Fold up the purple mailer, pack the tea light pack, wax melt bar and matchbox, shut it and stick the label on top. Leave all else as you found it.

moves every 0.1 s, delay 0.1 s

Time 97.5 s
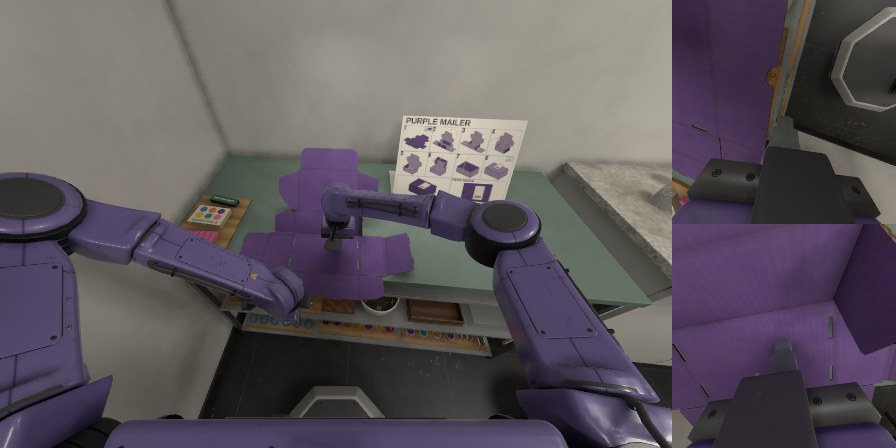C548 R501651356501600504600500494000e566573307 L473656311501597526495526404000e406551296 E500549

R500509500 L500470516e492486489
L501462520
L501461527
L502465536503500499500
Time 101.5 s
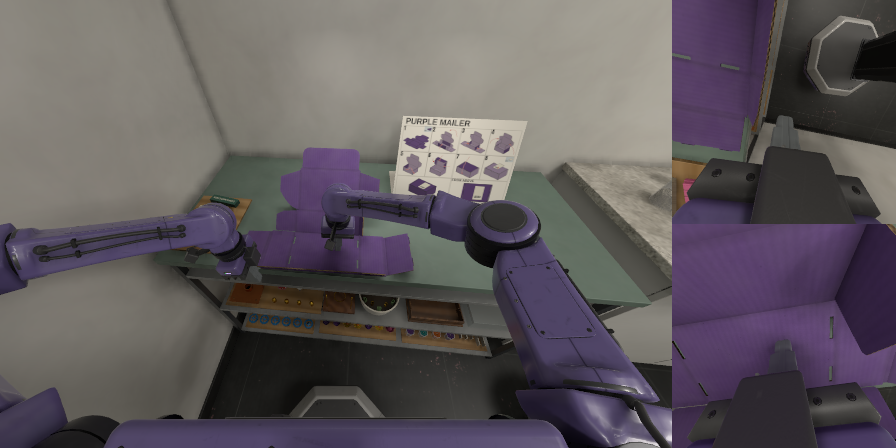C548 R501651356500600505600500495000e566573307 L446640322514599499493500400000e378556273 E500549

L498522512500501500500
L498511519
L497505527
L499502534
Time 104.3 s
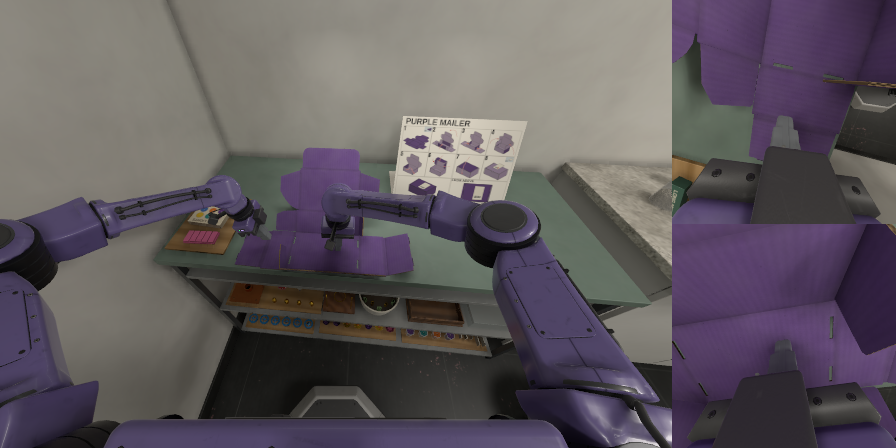C548 R501651357500600505600500494000e567573307 L443644365529595511497513401000e389565289 E500549

L497511555504498481500
L503514555504498482500
L507514551503498484500
L512512537503498489500
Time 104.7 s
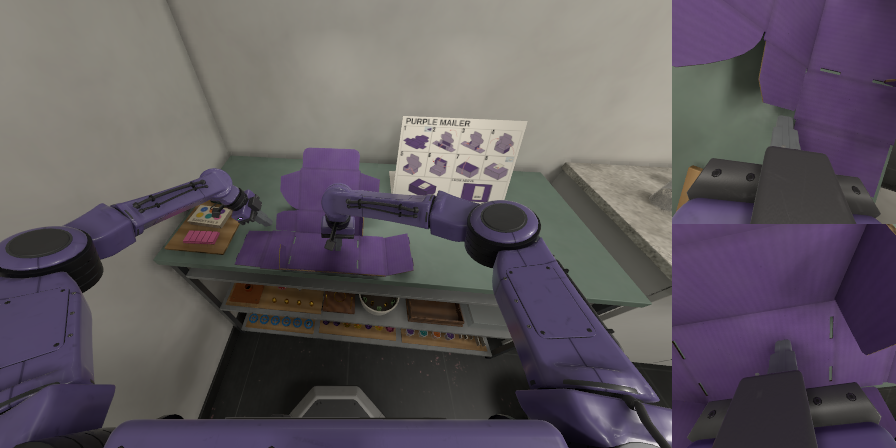C548 R501651356500600505600500494000e567573307 L443648383548587515502517401000e398576297 E500549

L514508521
L512504509
hold
L502501502500500500500
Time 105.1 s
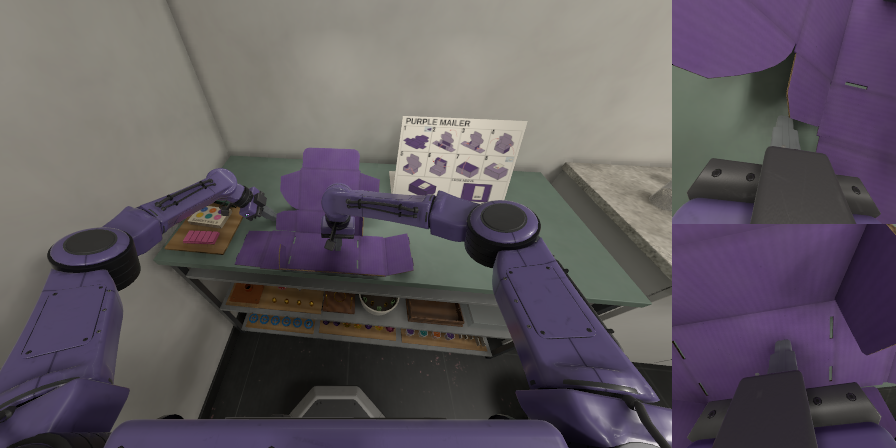C548 R501651356500600505600500494000e566573307 L446649388552584517504518402000e403580300 E500549

hold
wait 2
L504493492499501505500
L508487483498501509500e488479494
L512486474498501515500e486470492
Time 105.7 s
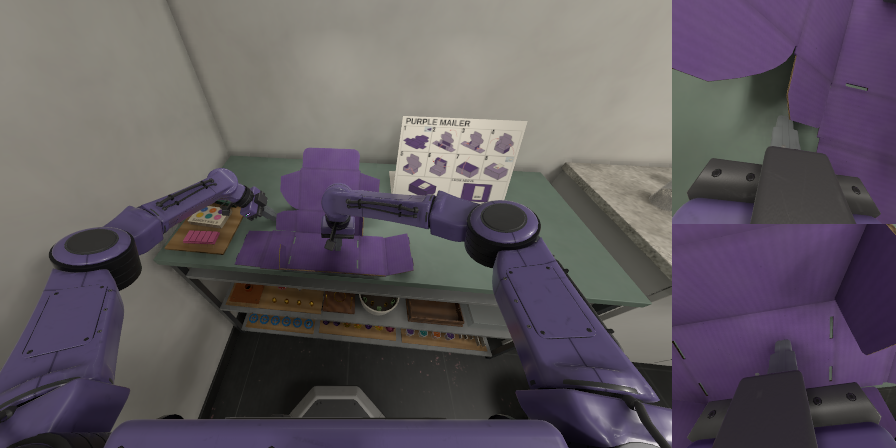C548 R501651356500600505600500495000e566573307 L447648387550585517503518402000e401576299 E500549

L515493470499501518500
R500509499 L521501468499501519500
L525506469498501519500
L528506475496501518500
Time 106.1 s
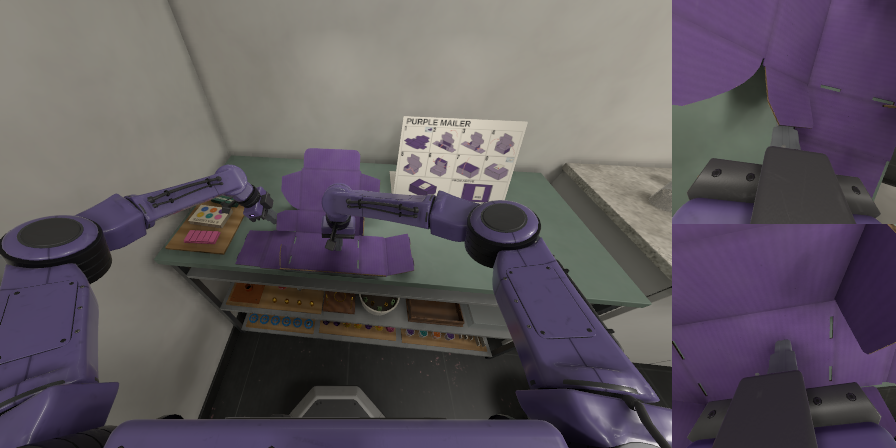C548 R502651357501600505600500494000e567573307 L451645377532593516499518402000e399566297 E500549

L532508480493502515500
L535507486492502509500
L538509490492502502500
L538509497494501498500
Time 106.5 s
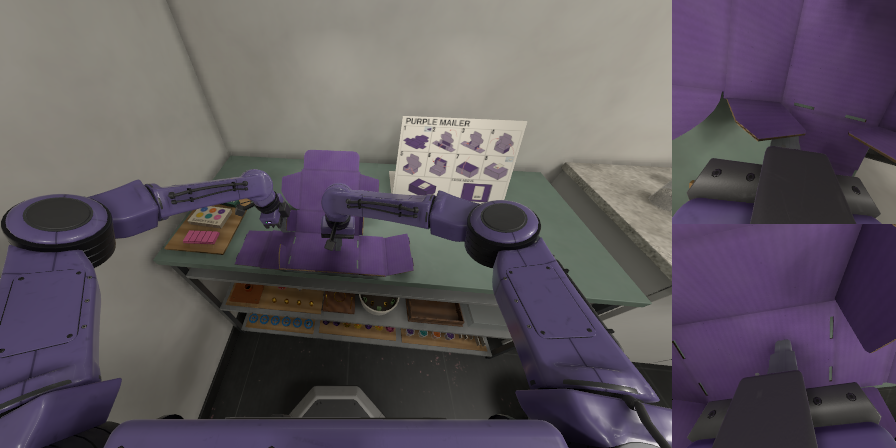C548 R501651356500600505600500495000e566573307 L460646370518598510495512401000e406562300 E500549

L537508505497501496500e525514513
L530506509e521513510
L519504508
L496499500500500500500
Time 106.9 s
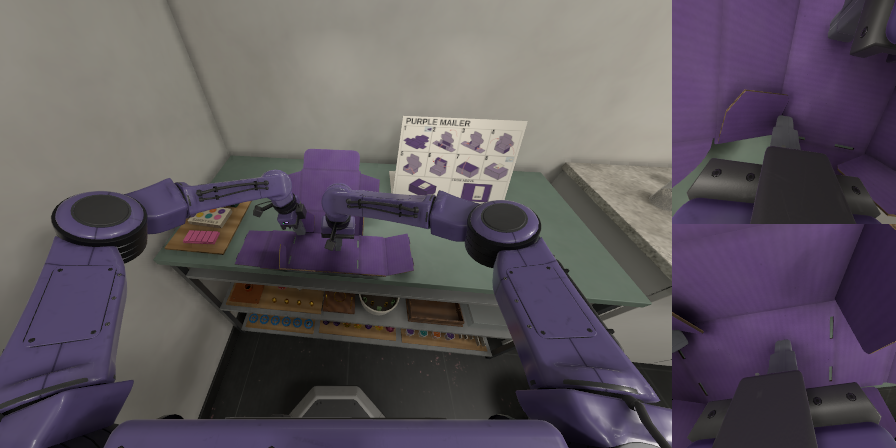C548 R501651356500600505600500495000e567573307 L472649370520598505494506400000e415565304 E500549

L476495491500500502500
L461490491500500504500
L456487495500500506522
L458480497497500508500
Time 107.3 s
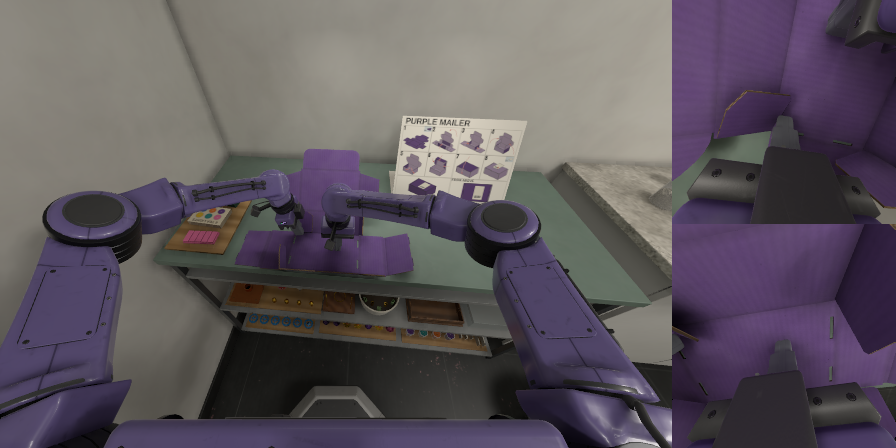C548 R501651356500600505600500495000e566573307 L467647369519598506494507400000e411563303 E500549

L463475496495500509530e490485492
L472476496494500508500e494488494
L481482497495500506500
L490490499
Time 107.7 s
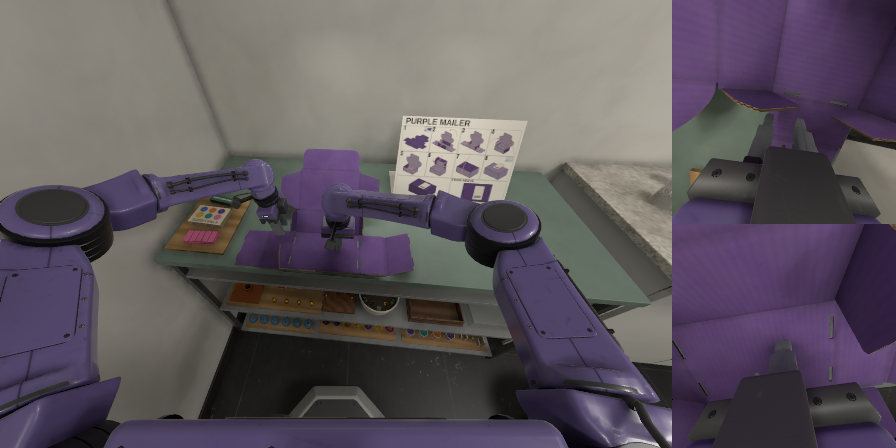C548 R501651356500600505600500495000e567573307 L454639367509600501493502400030e406557299 E500549

hold
hold
hold
hold
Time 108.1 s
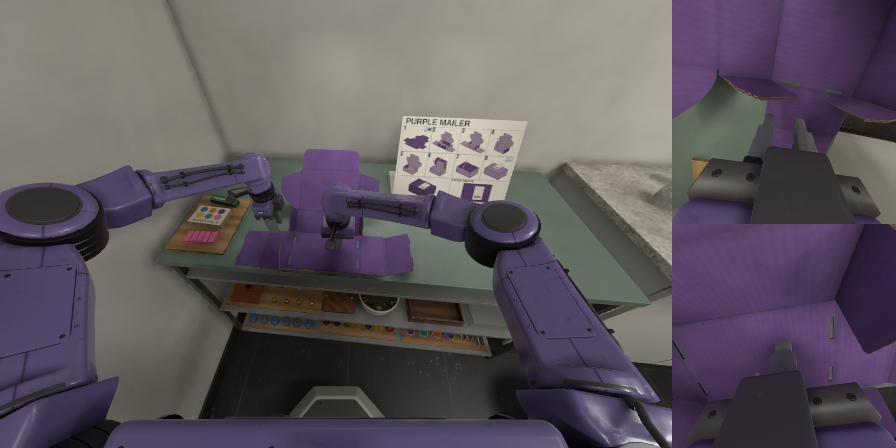C548 R501651356500600505600500495000e566573307 L452637367507600500493500400030e407557299 E500549

hold
L500502501
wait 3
L507492506500501504540
L515482511500501507540
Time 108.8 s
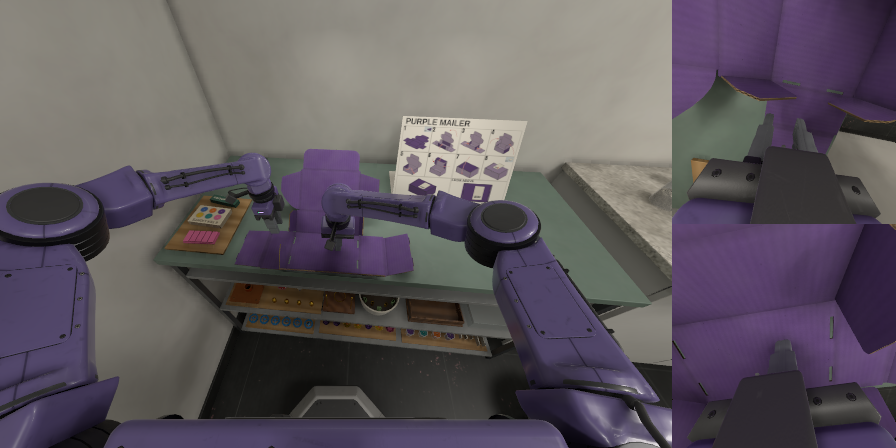C548 R501651356500600505600500495000e567573307 L452638366507600500493500400030e407557299 E500549

L523474515500501507540
L526474513498500505528
L520483504492500502500
L512494495487500501500
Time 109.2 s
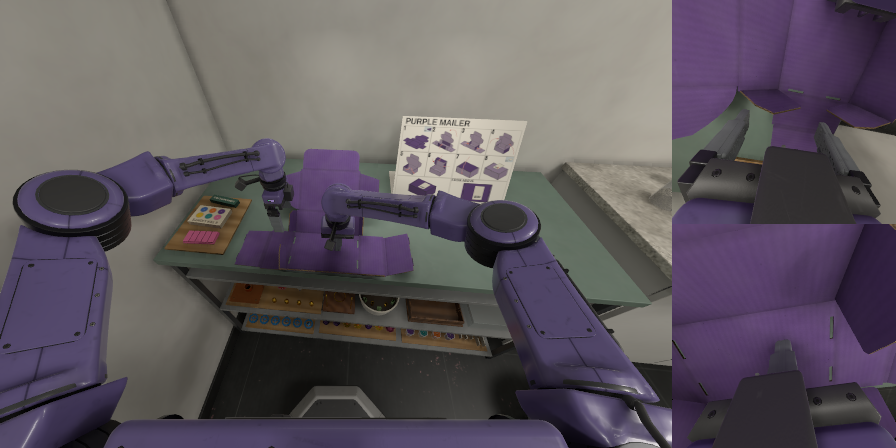C548 R501651356500600505600500495000e566573307 L459630370500600499492499400094e415554302 E500549

L504502491487500501500
L501504491490500501500
L499503489494500501500
L498502485496500500500
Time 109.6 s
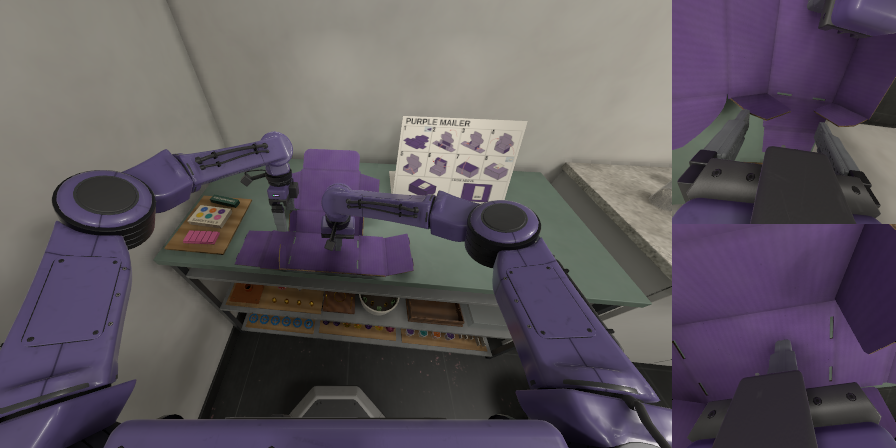C548 R501651356500600505600500494000e566573307 L461629367499599485492485401094e422556304 E500549

L498502481497500500500
L498504479497500500500e484495494
L498505478496500500500
L498507478494500501500
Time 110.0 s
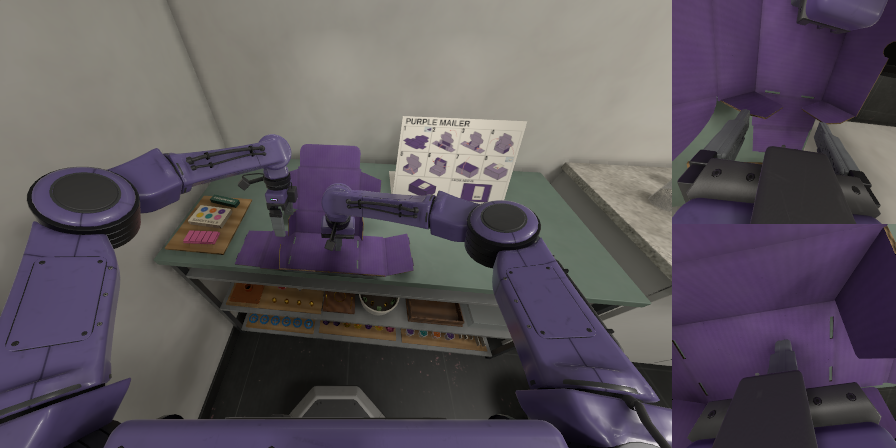C548 R501651357500600505600500494000e566573307 L461629361499599483492483402094e419553303 E500549

L498508477490500501500
L498509478488500501500
L498510482488500501500
L498511488490501501500
